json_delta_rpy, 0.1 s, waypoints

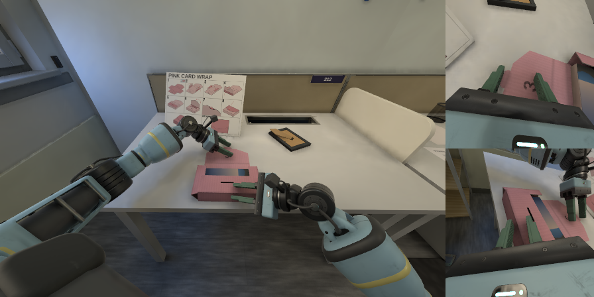R 506 112 793, 4 91 -41, 86 18 47, 27. L 724 228 766, 39 -72 -58, -87 -49 2, 63. Base. Camera 234 35 1179, 72 33 -61, 41 -91 0

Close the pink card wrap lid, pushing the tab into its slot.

{"right": {"position": {"x": 2.6, "y": 0.4, "z": -4.6}, "rotation": {"roll": -1.2, "pitch": 0.7, "yaw": -0.9}}, "left": {"position": {"x": -6.9, "y": -4.2, "z": -3.0}, "rotation": {"roll": -0.1, "pitch": 1.0, "yaw": -0.8}, "grip": 0.56}, "base": {"forward": 0.5, "left": -0.6, "turn_left": 0.0}}
